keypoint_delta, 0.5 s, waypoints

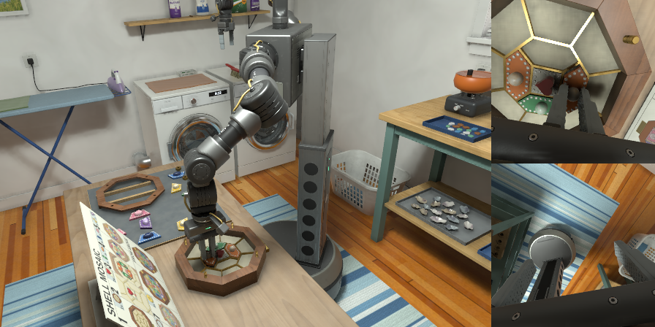R -113 307 2003, 0 100 0, 37 0 93, 110. L -143 709 814, -2 100 -1, -88 -2 -47, 16. Base. Camera 763, -2 46 89, 100 5 0

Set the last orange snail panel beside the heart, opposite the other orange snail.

R500500501 L500511500514500507486499492 B500500500
